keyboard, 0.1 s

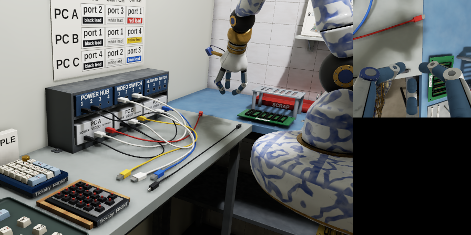R 191 249 1181, -2 92 38, 85 -19 49, 27, tips 0 -22 146, 18 11 146, -19 11 146. Base. Camera 383, 2 29 96, 100 -6 0

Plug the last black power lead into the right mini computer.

> d10 f13 s2 k4 e5 x1
